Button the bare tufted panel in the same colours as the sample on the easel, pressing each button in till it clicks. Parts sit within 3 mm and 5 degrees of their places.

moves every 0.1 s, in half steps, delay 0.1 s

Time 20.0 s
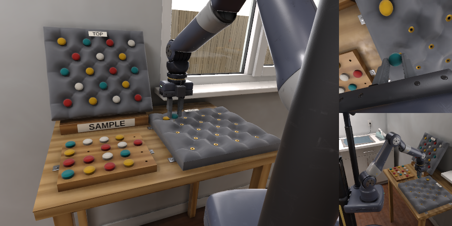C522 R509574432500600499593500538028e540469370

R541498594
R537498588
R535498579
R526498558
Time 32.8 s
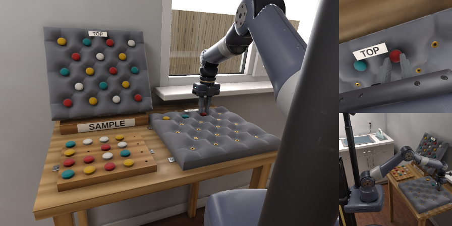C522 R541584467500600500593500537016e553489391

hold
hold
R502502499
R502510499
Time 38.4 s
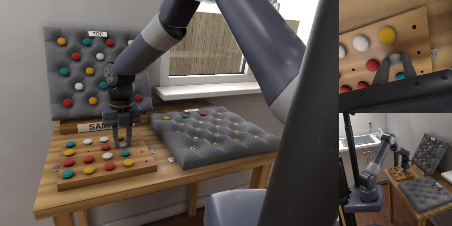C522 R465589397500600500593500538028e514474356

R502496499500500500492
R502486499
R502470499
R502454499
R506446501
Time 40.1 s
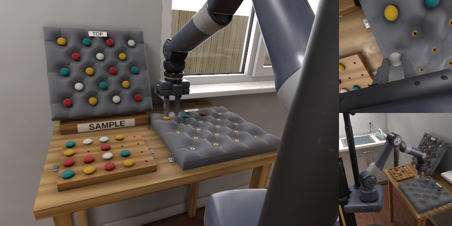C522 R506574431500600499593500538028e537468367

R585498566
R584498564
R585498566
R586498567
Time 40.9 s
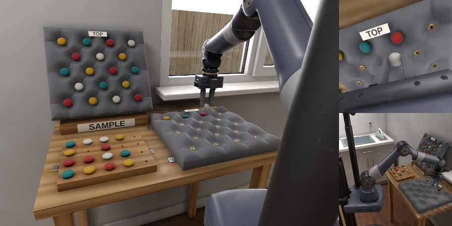C522 R544574461500600499593501537028e554478384

R578500559
R571500554
R551498537
R533498523
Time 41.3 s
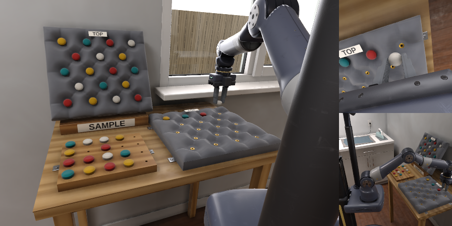C522 R560574473500600499593501537028e562489392

R513498510
R504498502502500499500
hold
hold
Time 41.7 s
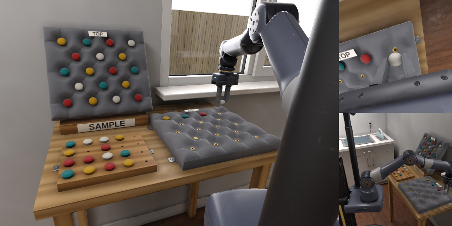C522 R563574476500600500593500537028e564492394

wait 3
R500500497
hold
R500498497
hold
hold
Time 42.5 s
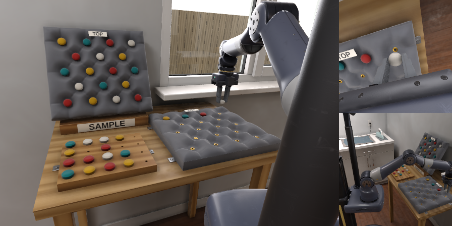C522 R562574476500600500593500537028e564492394

R500522497
R499544498
R499546498
R500532500
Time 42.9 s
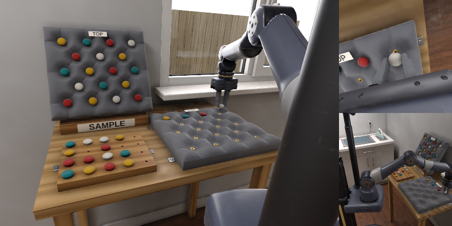C522 R562582476500600500593500537028e564495395

R500522497
R500514497
hold
hold
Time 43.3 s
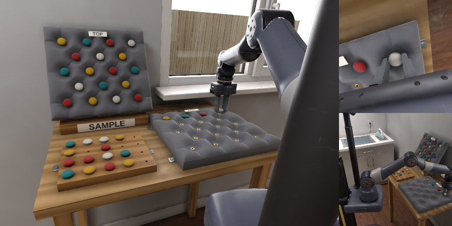C522 R562585475500600500593500537028e564496396

R502498499
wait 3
R500498497501500502510
R500498497501500502506
hold
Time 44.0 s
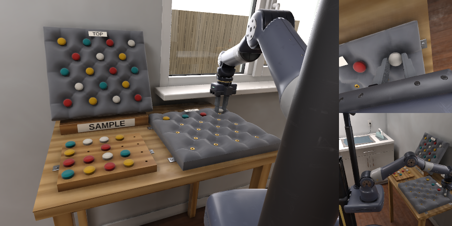C522 R563585476500600500593500537037e564496396

hold
R500498497
R500492497
R499490498500500500466
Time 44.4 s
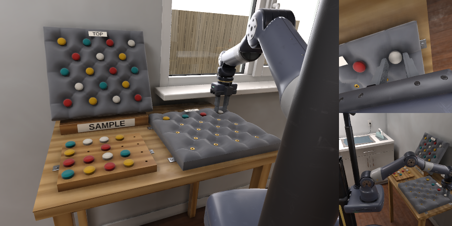C522 R562585475500600500593500537034e564496396

hold
hold
hold
hold
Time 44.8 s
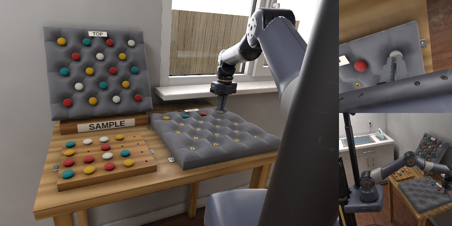C522 R562584476500600500593500537000e564496396

hold
R500502497
R500510497
R502514499
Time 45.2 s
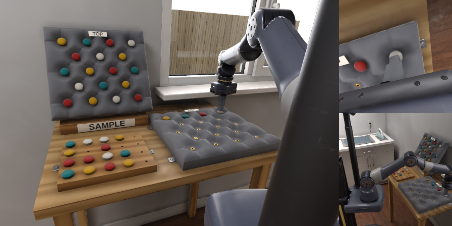C522 R562585475500600500593500537000e564496396

R502512499
R502512499
hold
hold
R502492499
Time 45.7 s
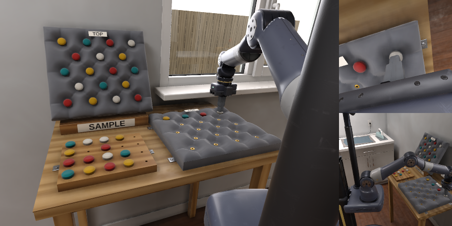C522 R562585475500600500593500537000e564496396

R499474496500500500540
R483464485500500500540
R464470469500500500538
R442480454
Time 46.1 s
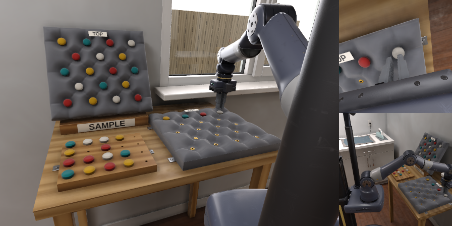C522 R559581474500600500593500537016e563493395

R427490440
R416494433
R416496433
R415498434
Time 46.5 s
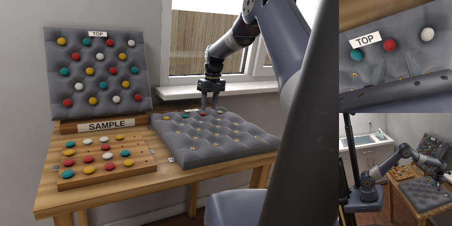C522 R543579461500600500593500538041e556482387

R414500433
R416498433
R416498433
R416498433
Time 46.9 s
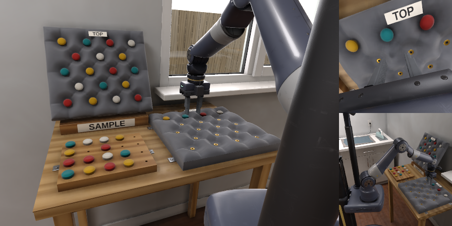C522 R522579445500600500593499537041e544474377

R415498431
R416498433
R415498431
R416500433
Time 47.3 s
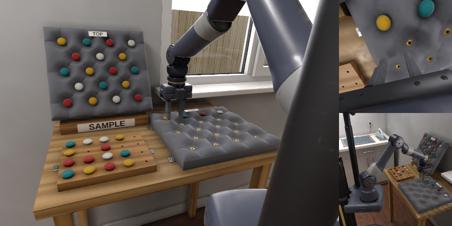C522 R503579430501600500593499538041e535470369

R416498433
R415498431
R416498433498500501500
R416498433
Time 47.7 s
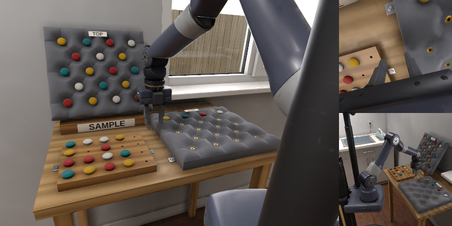C522 R483579416501600500593499538041e526470362

R418498435
R416500433
R416504433
R424510440
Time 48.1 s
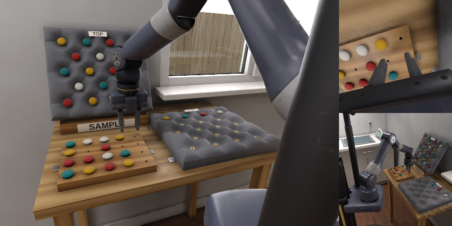C522 R465579402501600500593499537041e517472356

R432516444
R450514460
R471510475
R486504488
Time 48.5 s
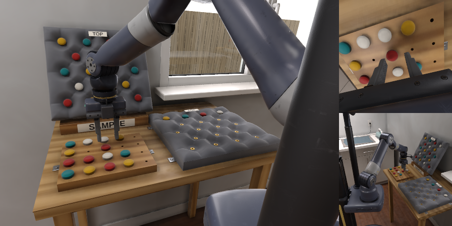C522 R454582393501600500593499538041e511475353

hold
R502498499
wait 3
R503498500
hold
R503498500
hold
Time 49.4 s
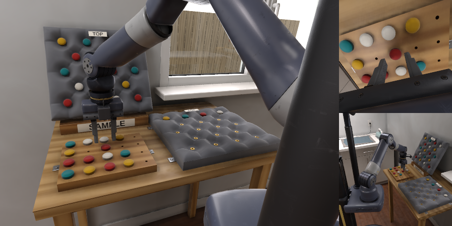C522 R453583392500600500593500538041e510475352

hold
R503510500
R503522500
R503528500
R502522499
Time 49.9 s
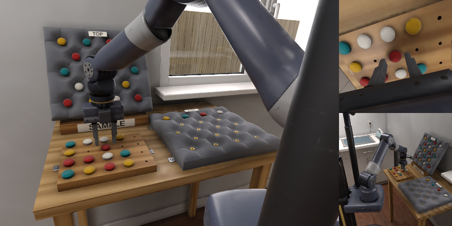C522 R453587392500600500593500538041e509477353

R502516499
R502510499
hold
hold
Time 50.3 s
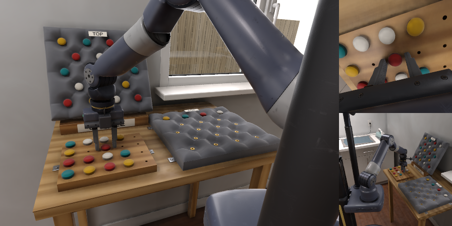C522 R453589392500600500593500538041e508478354

R502498499500500500480
hold
hold
hold
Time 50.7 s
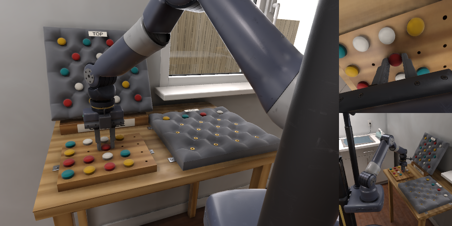C522 R453589392500600500593500538028e508478354

R503496500
R503484500
R502470499
R502454499
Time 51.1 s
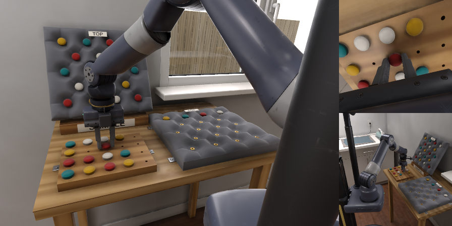C522 R453586392500600500593500538028e509477353

R506444501
R520448513
R539460528
R562474546
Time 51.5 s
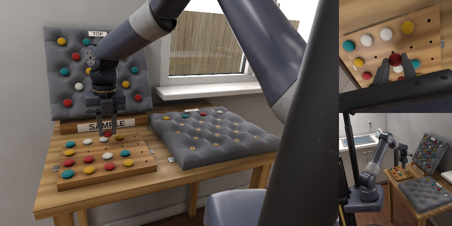C522 R457576396500600500593500538028e514472352

R579484558
R584494564
R588498566
R589498568
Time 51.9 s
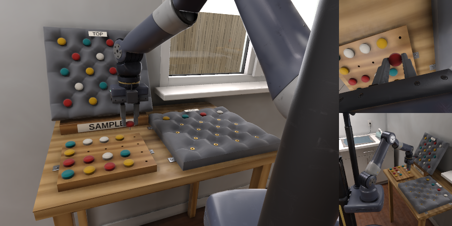C522 R474574409500600500593500538028e524469358

R589498568
R589498568
R588498566
R589498568
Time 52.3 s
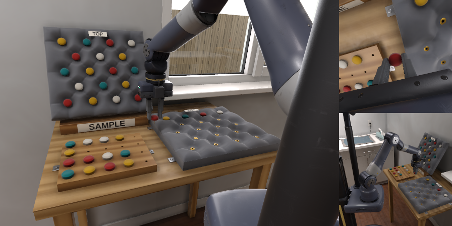C522 R494574424500600499593500538028e532468365

R588500566
R583500560
R574498554
R555498539
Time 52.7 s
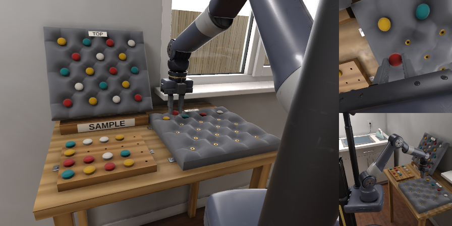C522 R511574438500600499593500538028e540471372

R535498523
R517498509
hold
hold
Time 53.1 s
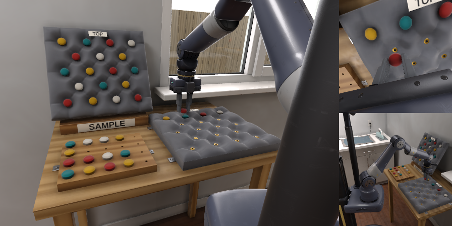C522 R516574441500600500593500538028e542471374

hold
hold
R500498497
R499498496
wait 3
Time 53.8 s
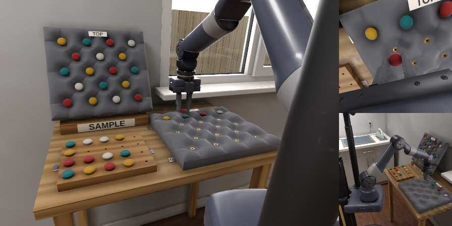C522 R516574441500600500593500538028e542471374

R502522499
R502544499
R502546499
R502532499
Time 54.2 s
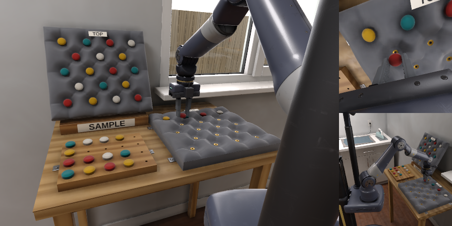C522 R516580441500600499593500538028e541473375

R500522497
R500514497
hold
hold
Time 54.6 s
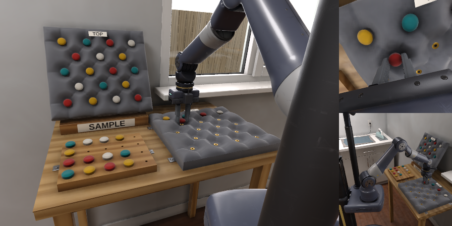C522 R515585441500600499593500538028e540476378

hold
hold
R502498499501500502510
R502498499501500502506
hold
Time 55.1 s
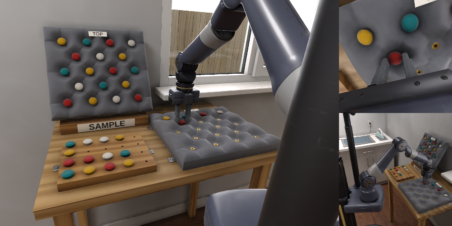C522 R515585441499600500593500538036e541476377

hold
hold
R502496499
R502492499500500500466
hold
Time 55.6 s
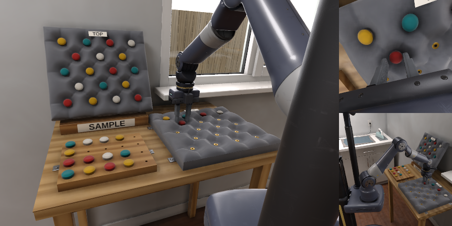C522 R515584441500600500593500538025e541475377

R503496498
hold
hold
hold
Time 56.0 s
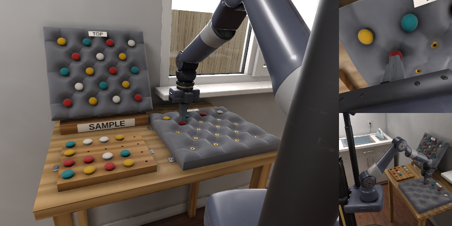C522 R516584441500600500593500538000e541475377

hold
R502506499
R502512499
R502514499
R502512499
